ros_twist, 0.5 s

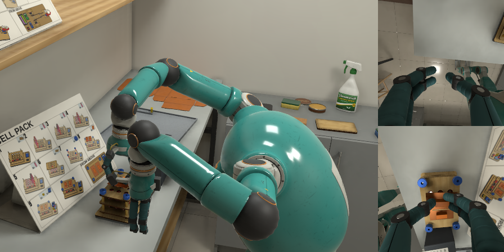R 468 119 124, 5 -1 -100, 97 -23 5, 18, tips 0 -18 145, 12 12 145, -12 22 147. L 361 392 171, 0 0 -100, -8 -100 0, 17, tips 0 18 145, 12 -17 146, -12 -17 147. Base. Camera 229 1321 858, 3 -91 -41, -100 -6 6

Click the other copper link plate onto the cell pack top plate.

right_twist: {linear: {x: -0.003, y: 0.003, z: -0.018}, angular: {x: 0.00, y: 0.00, z: 0.02}}
right_gripper: {position: 0.003}
right_thumb: {thumb_x: 0.000, thumb_y: 0.000, thumb_z: 0.000}
right_index: {index_x: 0.000, index_y: 0.000, index_z: 0.000}
right_middle: {middle_x: 0.000, middle_y: 0.000, middle_z: 0.000}
left_twist: {linear: {x: 0.000, y: 0.000, z: 0.000}, angular: {x: 0.00, y: 0.00, z: 0.00}}
left_gripper: {position: 0.018}
left_thumb: {thumb_x: 0.000, thumb_y: 0.000, thumb_z: 0.000}
left_index: {index_x: 0.000, index_y: 0.000, index_z: 0.000}
left_middle: {middle_x: 0.000, middle_y: 0.000, middle_z: 0.000}
cmd_vel: {linear: {x: 0.000, y: 0.000}, angular: {z: 0.000}}
